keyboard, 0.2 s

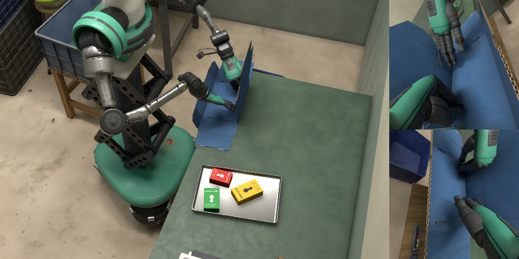R 32 1528 1331, 0 93 -38, 82 21 53, 31, tips 55 104 74, 28 144 96, 6 155 99, -14 144 99, -39 120 88. L 137 1534 1511, 31 95 3, -21 3 98, 0, tips 15 -38 124, 22 -50 126, 2 -48 124, -12 -46 120, -25 -47 109. Base. Camera 2409, -2 77 64, 100 3 0

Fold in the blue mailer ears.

R> a6 f2 s9 i2 q2 j2 x1 middle 1 -1 1 ring -1 0 0
